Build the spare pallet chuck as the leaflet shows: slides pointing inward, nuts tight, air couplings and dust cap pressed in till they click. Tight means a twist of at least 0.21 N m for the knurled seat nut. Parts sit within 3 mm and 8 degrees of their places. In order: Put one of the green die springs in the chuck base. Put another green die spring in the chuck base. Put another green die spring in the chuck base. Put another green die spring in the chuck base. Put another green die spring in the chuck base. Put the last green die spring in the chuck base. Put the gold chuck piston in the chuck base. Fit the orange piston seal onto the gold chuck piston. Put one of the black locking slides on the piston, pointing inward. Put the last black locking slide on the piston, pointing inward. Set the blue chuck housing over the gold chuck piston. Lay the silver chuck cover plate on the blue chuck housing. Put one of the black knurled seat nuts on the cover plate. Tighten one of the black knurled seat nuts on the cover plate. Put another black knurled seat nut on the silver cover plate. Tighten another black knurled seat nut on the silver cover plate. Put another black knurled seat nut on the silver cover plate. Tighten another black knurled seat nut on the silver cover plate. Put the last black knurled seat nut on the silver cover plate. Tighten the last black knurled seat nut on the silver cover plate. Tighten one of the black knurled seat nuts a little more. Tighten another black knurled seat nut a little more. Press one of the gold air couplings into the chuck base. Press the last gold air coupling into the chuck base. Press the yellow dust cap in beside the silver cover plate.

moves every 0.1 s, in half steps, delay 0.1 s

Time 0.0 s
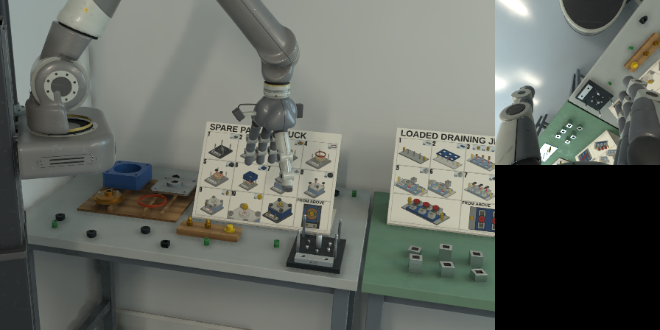C520 R520628603500600500469500595152t500408676i530590678m500590678r470590678e448492604

hold
R500504500
R500514500e500514500
R500528500e497530500
R500540500e497540500
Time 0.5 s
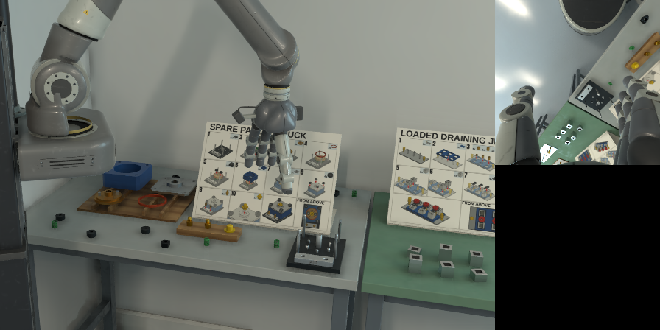C520 R520630603500600500469500595152t500408676i530590678m500590678r470590678e448493604

R500548500e503544500
R500550500e506544500
R500546500e503542500
R500544500e501542501
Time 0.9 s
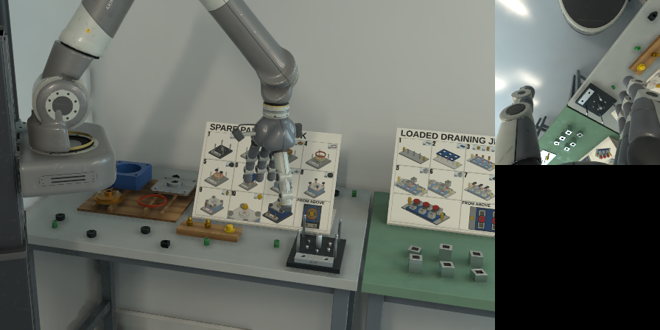C520 R520641603500600500469500595152t500408676i530590678m500590678r470590678e449503605

R500540500e500542500
R500540500e499540499
R500538500e497540500
R500542500e500542500
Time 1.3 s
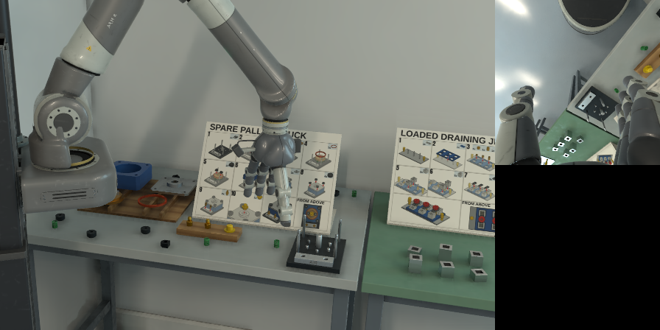C520 R520650603500600500469500595152t500408676i530590678m500590678r470590678e449512605

R500540500e500542500
R500538500e499540499
R500536500e497538500
R500528500e493536498
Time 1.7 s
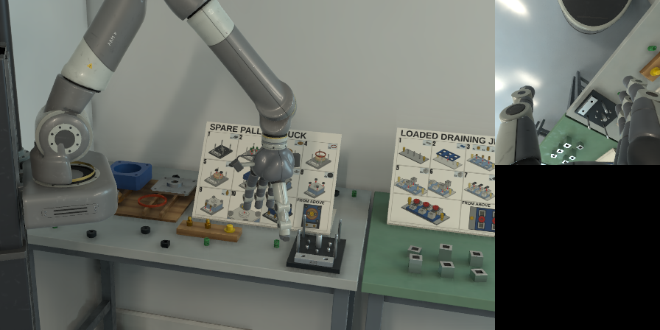C520 R520659604500600500469500595152t500408676i530590678m500590678r470590678e449521605

R500514500e493522498
hold
hold
hold
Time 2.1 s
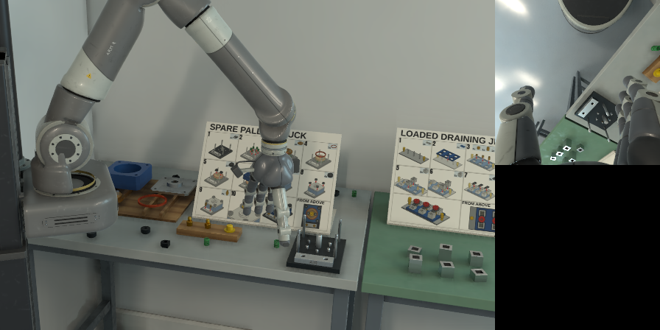C520 R520662603500600500469500595152t500408676i530590678m500590678r470590678e447526604

hold
hold
Ri500503499r500503499
Ri500513494r500513494
Ri500520490r500520490
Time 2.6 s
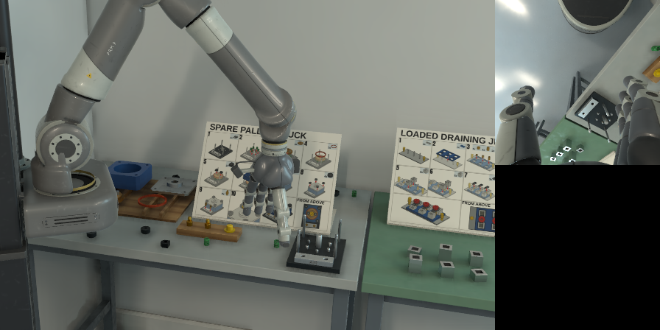C520 R520662603500600500469500595152t500408676i530591678m500590678r470591678e448526604

Ri500528482r500528482
Ri500522485r500522485
Ri500515489r500515489
Ri500508494r500508494
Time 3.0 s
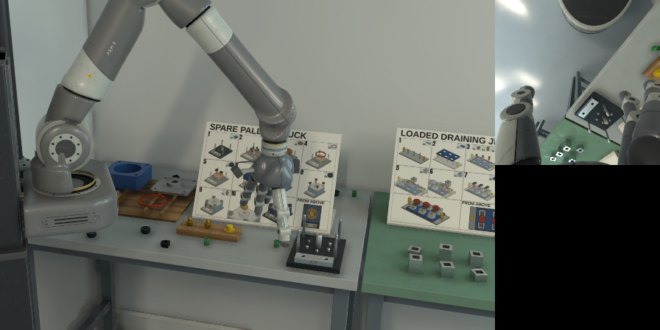C520 R520662603500600500469500595152t500407676i530617663m500590678r470617663e448526604

hold
Rt500501500m500499500
R500502503t500509500m500491500
R501504507t500512500m500488500
R502508514t500511500m500489500
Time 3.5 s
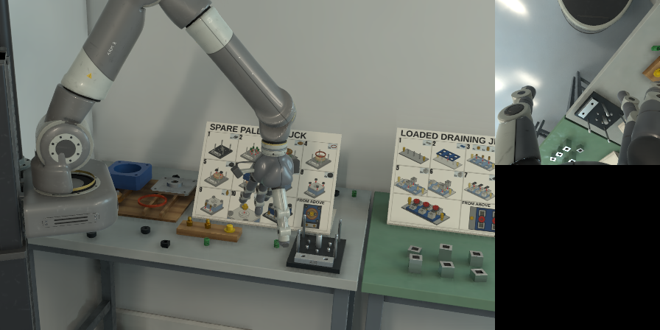C520 R520662604500600500469500595149t500412677i530624658m500585679r470624658e448526604

R503514521501500499500t500509499m500490499
R504518531502500496500t500508499m500489499
R504524540503500494500t500507500m500489500
R505528547505500493500t500507500m500488500
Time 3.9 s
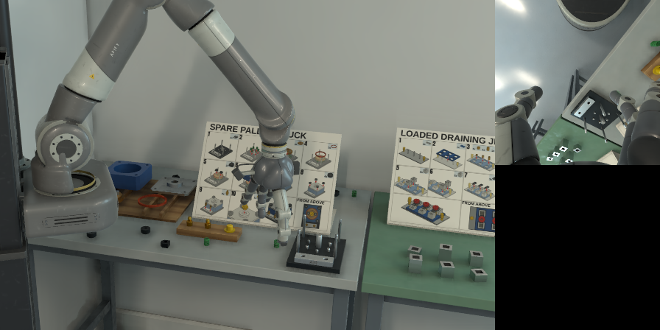C520 R521666610502600501469500595123t500424676i530623658m500570678r470623658e449527606

R506534554505500490500t500507500m500488500
R506536560505498490500t500508500m500488500
R506536563506498492500t500508500m500488500
R507536561506500492500t500508500m500488500
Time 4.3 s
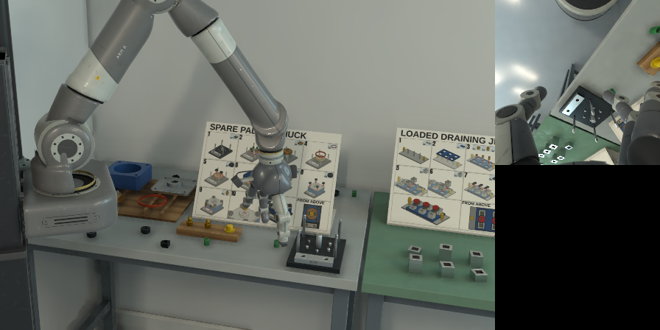C520 R523673622508600504469499595102t500431676i530623658m500557678r470623658e452529610

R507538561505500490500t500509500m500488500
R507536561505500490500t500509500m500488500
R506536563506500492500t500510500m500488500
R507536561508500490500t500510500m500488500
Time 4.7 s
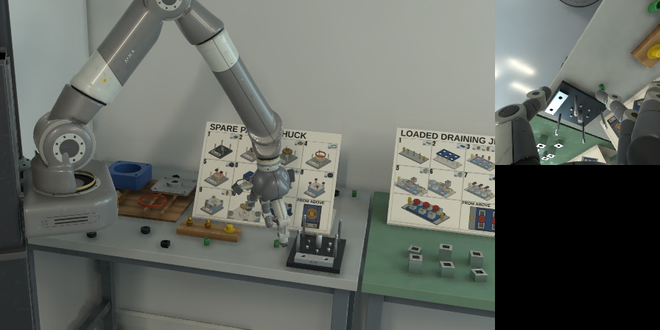C520 R525681636514599507469497595079t500440676i530623658m500543678r470623658e457534616

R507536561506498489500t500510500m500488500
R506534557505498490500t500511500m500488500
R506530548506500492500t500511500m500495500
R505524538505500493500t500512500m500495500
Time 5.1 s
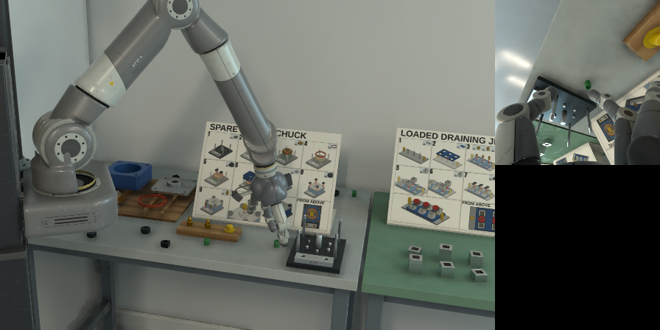C520 R527689649520597511468496595054t500452676i530623658m500529678r470623658e461539622

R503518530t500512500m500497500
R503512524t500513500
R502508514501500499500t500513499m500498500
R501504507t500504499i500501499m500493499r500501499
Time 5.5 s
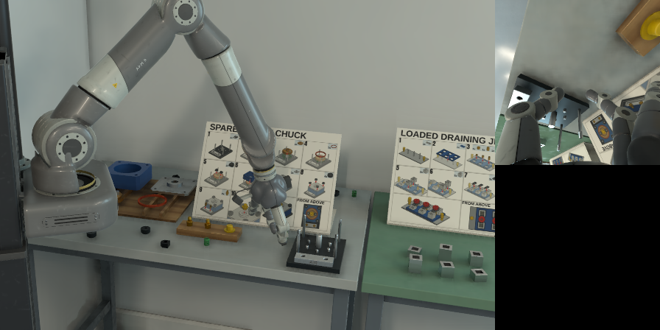C520 R528693655522597512468495595037t500465676i530623658m500525678r470623658e463542626

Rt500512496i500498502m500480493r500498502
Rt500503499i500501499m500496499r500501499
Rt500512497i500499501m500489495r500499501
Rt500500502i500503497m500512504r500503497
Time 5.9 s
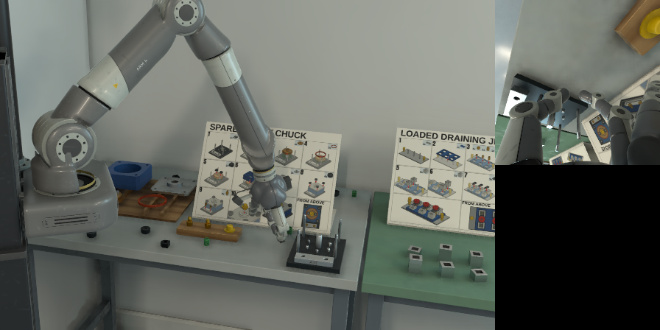C520 R528693655523597513468495595017t500474674i530622659m500514675r470622659e463543627

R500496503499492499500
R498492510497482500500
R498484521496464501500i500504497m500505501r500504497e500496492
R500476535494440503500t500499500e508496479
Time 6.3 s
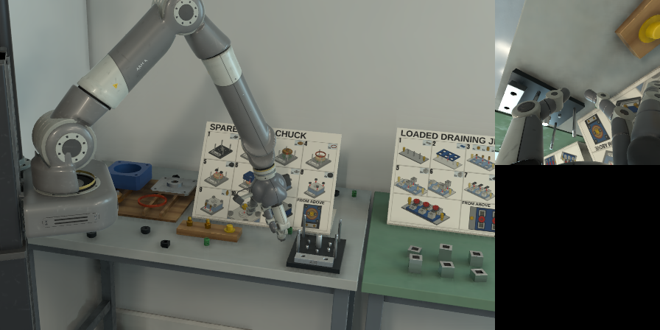C520 R527692657521597513459497591026t500474676i530622660m500523678r470622660e463542626

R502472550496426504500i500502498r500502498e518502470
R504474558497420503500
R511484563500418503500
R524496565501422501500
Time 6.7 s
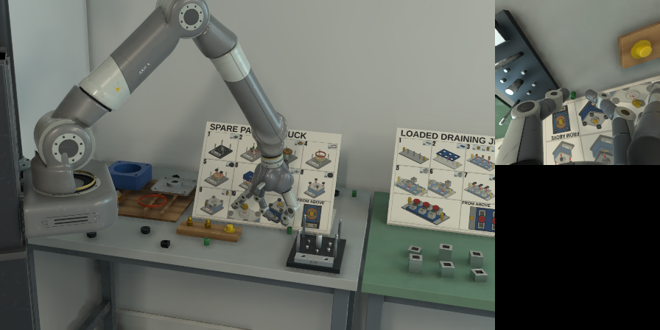C520 R528686669510598519416498554028t500473676i530625657m500524678r470625657e466543621

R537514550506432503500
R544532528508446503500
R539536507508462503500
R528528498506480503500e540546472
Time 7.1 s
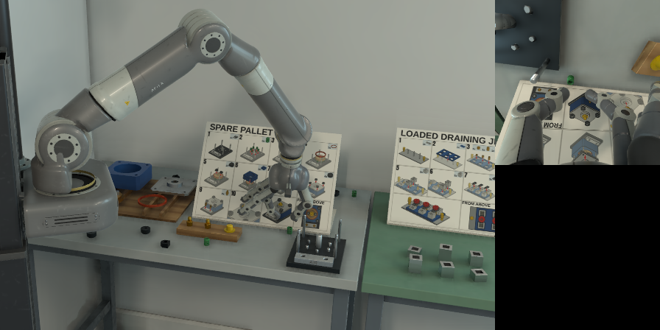C520 R536690677498597525401495509028t500473676i530625657m500525678r470625657e479555615

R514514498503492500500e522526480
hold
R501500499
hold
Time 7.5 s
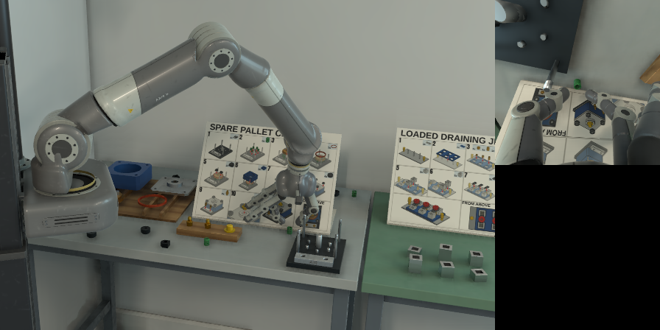C520 R538693677495597526400495502028t500473676i530624657m500525678r470624657e484562611

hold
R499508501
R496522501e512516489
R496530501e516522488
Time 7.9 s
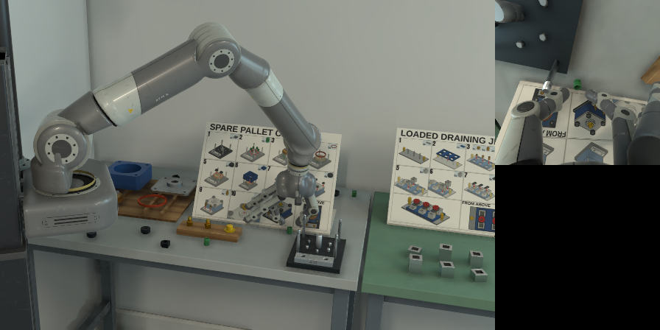C520 R538694677496597526400495502028t500473676i530625657m500525678r470624657e484562611

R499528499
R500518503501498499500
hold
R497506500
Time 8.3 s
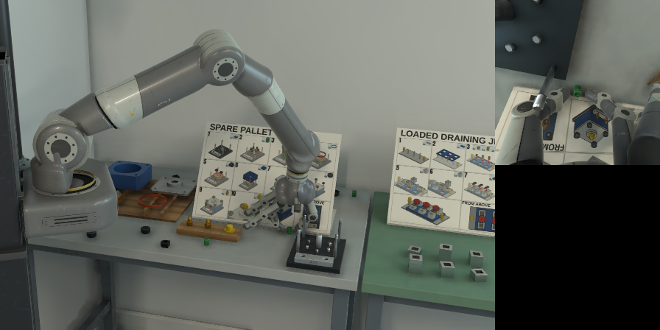C520 R538699677496596526400496502027t500474675i530624657m500525678r470624657e487566610

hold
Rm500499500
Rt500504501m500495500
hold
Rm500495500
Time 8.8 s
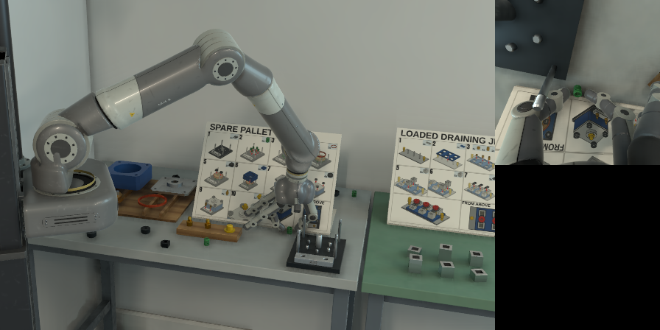C520 R538699677497596526400496502024t500475676i530624657m500522678r470624657e487566610

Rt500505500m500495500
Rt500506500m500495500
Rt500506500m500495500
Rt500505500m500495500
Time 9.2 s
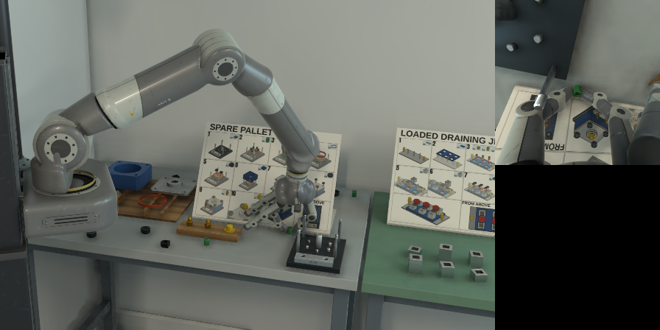C520 R538699677497596526400496502014t500479676i530624657m500517678r470624657e487565610

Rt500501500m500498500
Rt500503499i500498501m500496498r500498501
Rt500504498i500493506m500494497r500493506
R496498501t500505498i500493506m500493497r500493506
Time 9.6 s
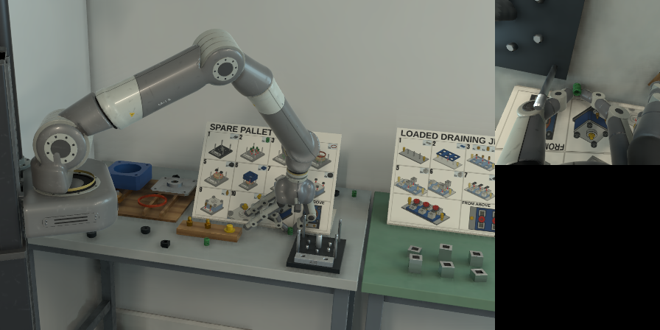C520 R538699677497596526400496502009t500481676i530623658m500514678r470623658e487565610

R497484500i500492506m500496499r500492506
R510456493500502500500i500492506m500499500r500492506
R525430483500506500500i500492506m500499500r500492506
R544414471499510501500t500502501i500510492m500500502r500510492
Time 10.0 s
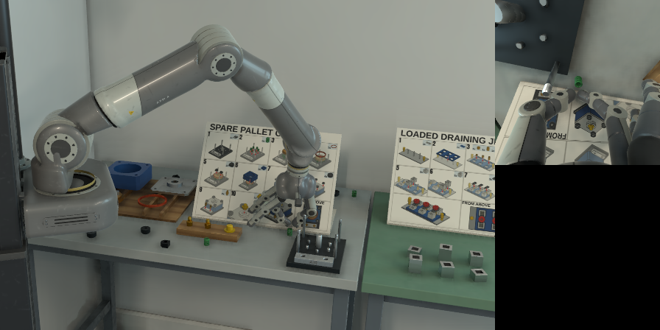C520 R539692676497596526400496503001t500485674i530614665m500509676r470614665e486563609

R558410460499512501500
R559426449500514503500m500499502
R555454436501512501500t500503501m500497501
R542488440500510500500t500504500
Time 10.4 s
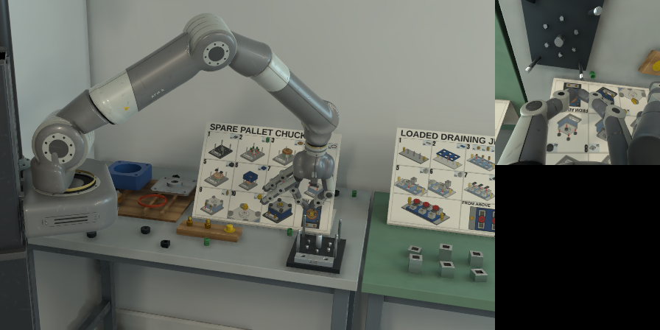C520 R551675666498596526401495513000t500486675i530624658m500509678r470624658e482556603

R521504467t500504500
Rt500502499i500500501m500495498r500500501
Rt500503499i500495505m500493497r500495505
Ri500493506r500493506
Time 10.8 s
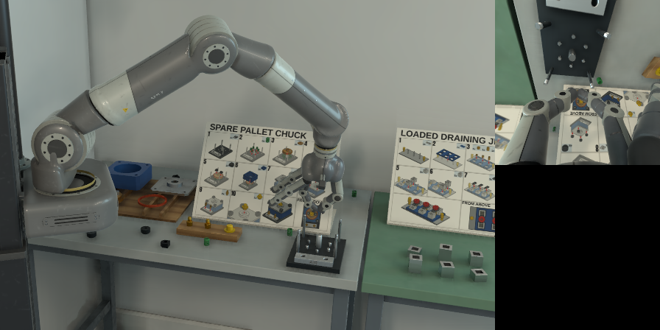C520 R555675660499596526401495516000t500488676i530625657m500508679r470625657e483557599

R500500500i500495505r500495505
R498496510500498500500t500500499i500499501m500499498r500499501
R493492520500494500500t500492500i500503497m500509500r500503497
R484496536500488500500t500486500i500505496m500516500r500505496
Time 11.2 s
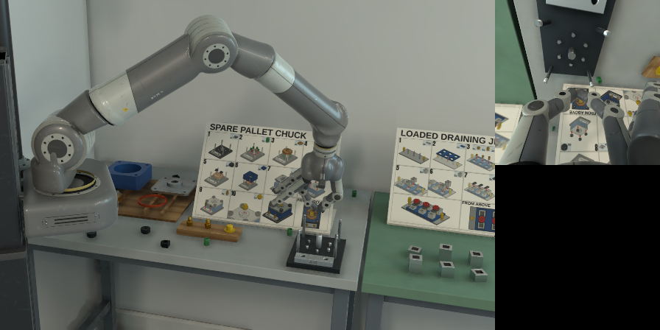C520 R555674662499596526401495515000t500488676i530620661m500508678r470620661e483557600

R474508548500484500500m500516500e505510514
R459536551500478500500e514524506
R449562542500472500500t500495500i500505496m500505500r500505496e523538495
R448568526500474500500e522536491
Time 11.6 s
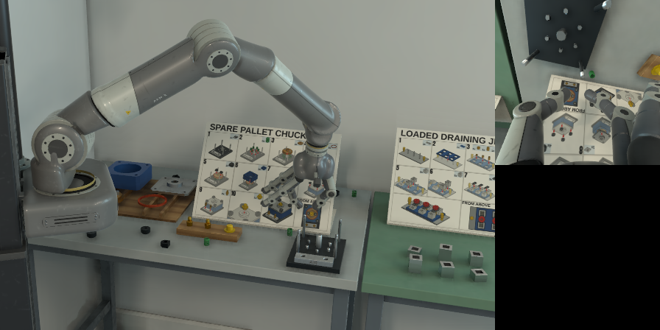C520 R548679671495597526400495500025t500475676i530622659m500524678r470622659e484559602

R454562509500480500500i500502498r500502498e519530488
R466544501500486500500e515522484
R477528499501492499500e511516485
R489512499503496500500
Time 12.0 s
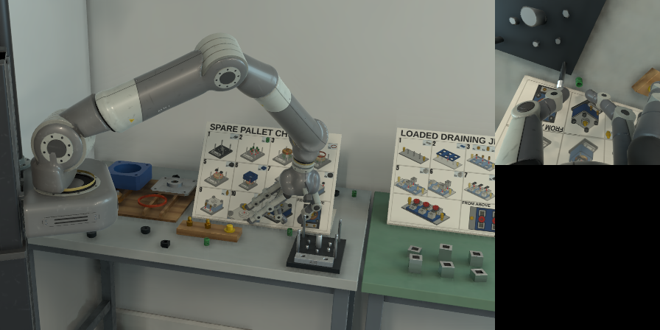C520 R539691674492597525401495486028t500473676i530625657m500524678r470625657e489566600

R496504498
hold
hold
R500514500
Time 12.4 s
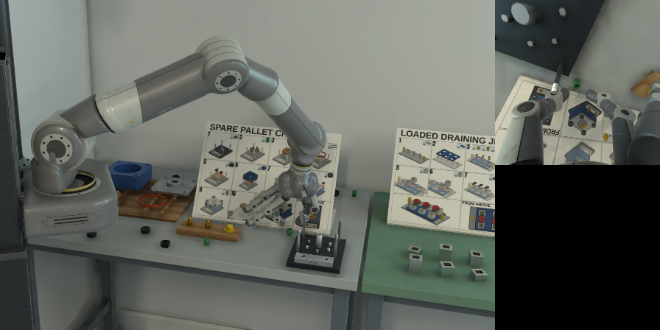C520 R538692674491596525401495485028t500473676i530625657m500524678r470625657e489567598

R499528501497500500500
R499532501
R501526501
hold
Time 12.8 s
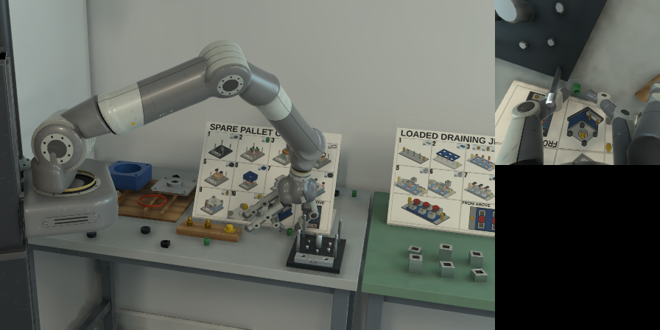C520 R538698674491597524401495485028t500473676i530625657m500524678r470625657e491570600

R500504497
R499502499
hold
Rt500504500m500496500
Rt500505500m500495500
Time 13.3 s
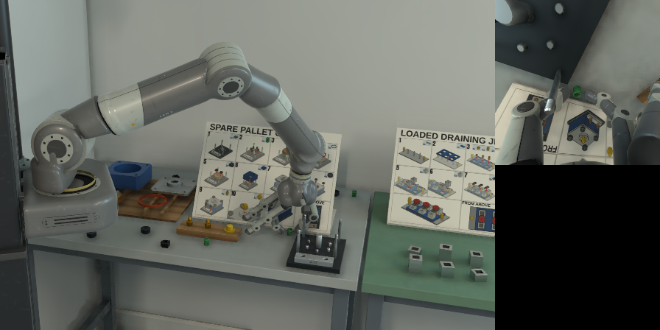C520 R538699674492597524401495485028t500473676i530625657m500524678r470625657e491571600

Rt500505500m500495500
Rt500505500m500495500
Rt500505500m500495500
Rt500505500m500495500
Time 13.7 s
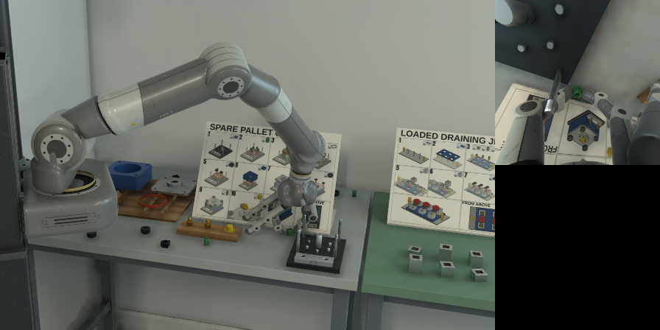C520 R538699674492597524401495485017t500478676i530625657m500519678r470625657e491571600

Rt500505500m500495500
Rt500501500m500498499
Rt500503498i500496504m500493497r500496504
Ri500493506r500493506
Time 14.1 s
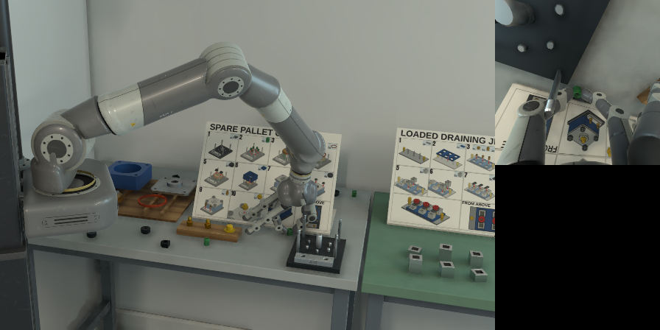C520 R538699674492597524401495485012t500481676i530625657m500516679r470625657e491571600

R500500500t500505498i500493506m500493497r500493506
R500490500i500493506m500493498r500493506
R500478500t500504500i500494504m500495499r500494504
R504460496500502500500i500497503r500497503
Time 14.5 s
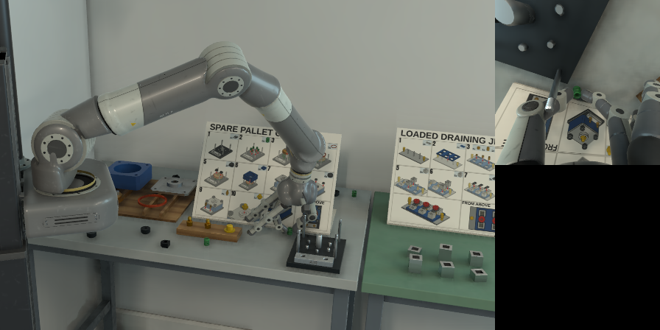C520 R538698674491597524401495485011t500481675i530618663m500515678r470618663e491571600

R510446491500504500500t500503499i500499500r500499500
R516438488500508500500i500498501m500494498r500498501
R516442485500510500500
R518446484500508500500i500497502r500497502
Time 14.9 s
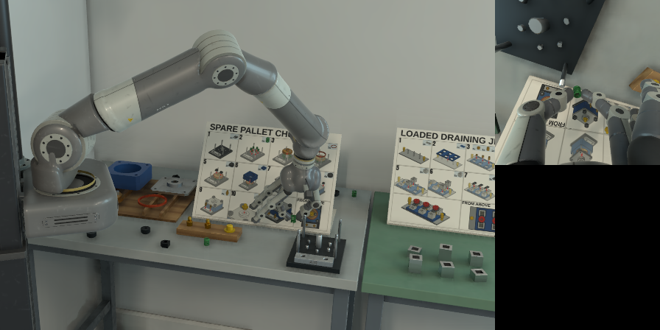C520 R541686672493597525401496489011t500481676i530613666m500516679r470613666e488564598

R519452480500508500500
R522458477500510500500
R525464471500512500500
R533474459500514500500
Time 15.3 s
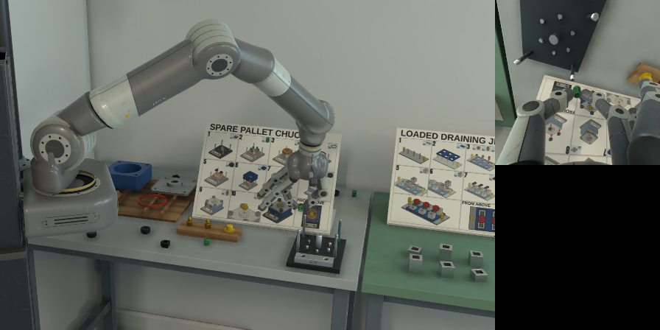C520 R545676667495597525400496497011t500481676i530611667m500516679r470611667e484559594

R540486452500518500500
R545510451501520501500
R544532460501520501500
R535548479500520500500
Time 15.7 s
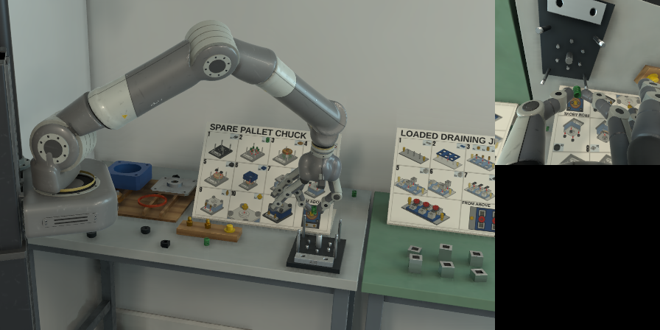C520 R554675657498597526401495510011t500481676i530611667m500516679r470611667e484558590

R521556497500518500500
R510554508500512500500
R504546507
R501534504500502497500
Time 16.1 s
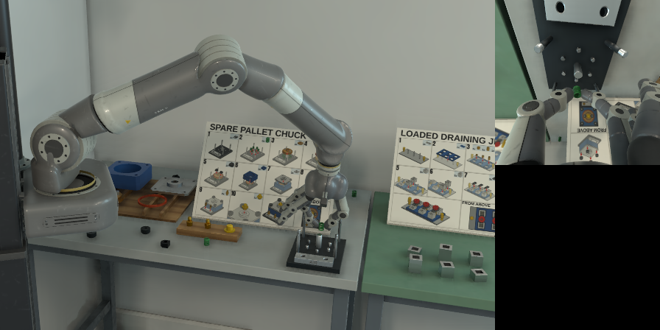C520 R558687656500597526402494521011t500481676i530611668m500516679r470611668e489566591

R499524501
R497514500
hold
hold
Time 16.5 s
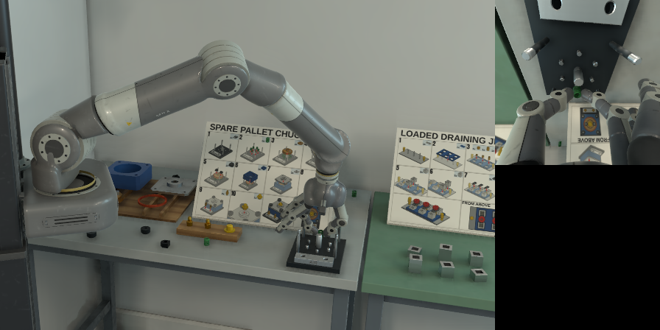C520 R558691656501596526403495522011t500481676i530611668m500516679r470611668e490569592

hold
hold
R499506499500500497500
R496514498503500494500
R496516498
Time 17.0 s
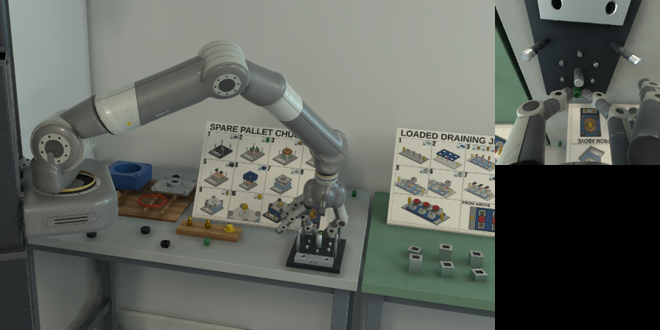C520 R558692656503596527402497522011t500481676i530611668m500516679r470611668e490569591

R499514499
R501510499
hold
hold
